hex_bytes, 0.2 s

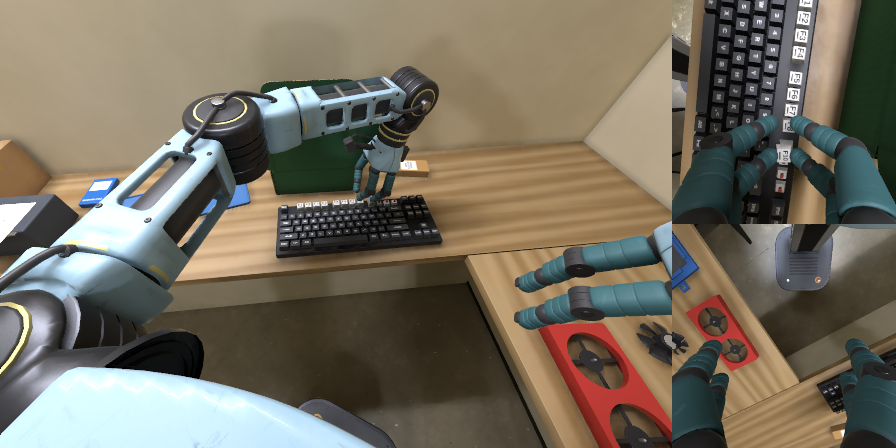R 233 219 68, 0 100 0, -91 0 42, 112, tips 19 -66 131, 19 66 131, -19 66 131, -19 -66 131. L 68 407 435, -27 96 -7, -22 1 97, 10, tips 19 13 131, 19 -13 131, -19 -14 131, -19 14 131. Base. Camera 1474, 0 77 64, 100 0 0

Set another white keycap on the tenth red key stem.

8027FB8008008008000008008008008008008008008008008008008007A78017F97E8819850E80800800800800800800800800800800800800800800800
